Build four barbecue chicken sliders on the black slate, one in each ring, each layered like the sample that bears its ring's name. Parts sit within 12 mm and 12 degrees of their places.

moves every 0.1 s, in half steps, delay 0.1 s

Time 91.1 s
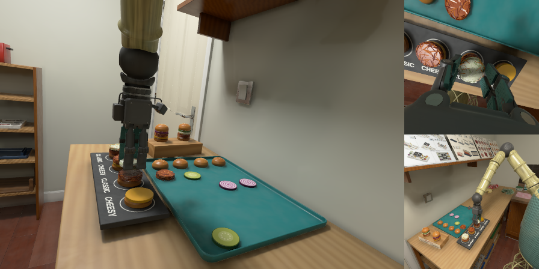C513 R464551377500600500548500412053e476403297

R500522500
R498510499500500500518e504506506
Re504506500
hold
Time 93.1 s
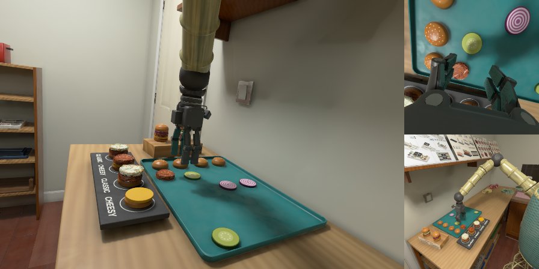C513 R498554409499600499548500412071e489425312

R536524534
R521520520
R509512509
R501506503
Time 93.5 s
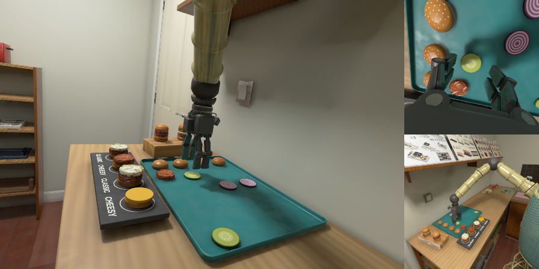C513 R503559414499600500548500412071e491431316

hold
R499500502
hold
hold
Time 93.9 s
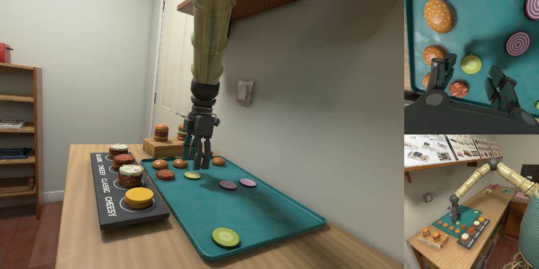C513 R503559414500600500548500412071e491431316

R498508499
R496518498
R496532498
R500538500
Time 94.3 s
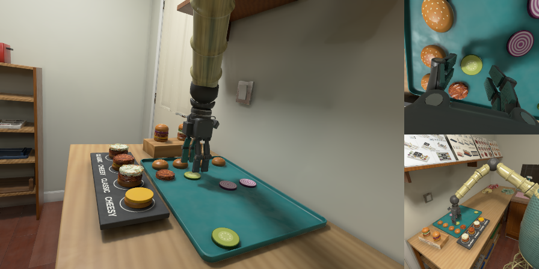C513 R503563414500600500548500412071e491432318

R500534500e506520510
R500524500e506516505
R500512500e504508502
hold
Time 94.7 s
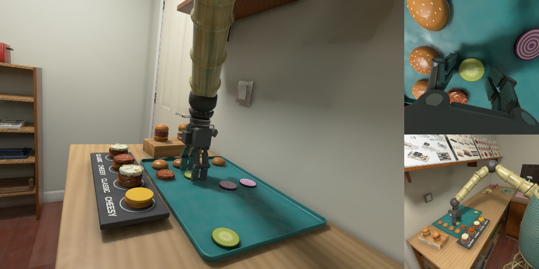C513 R503568414500600500548500412071e492436319

hold
R500500500500500500476
hold
hold
hold
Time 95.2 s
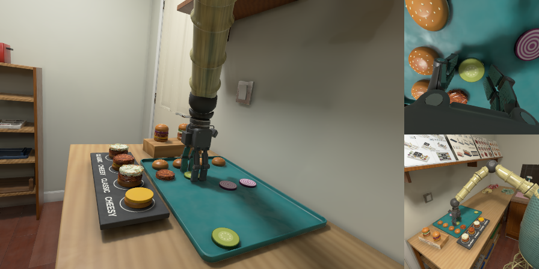C513 R503569414500600500548500412053e492436319

hold
R497496501
R497490501
R500474500
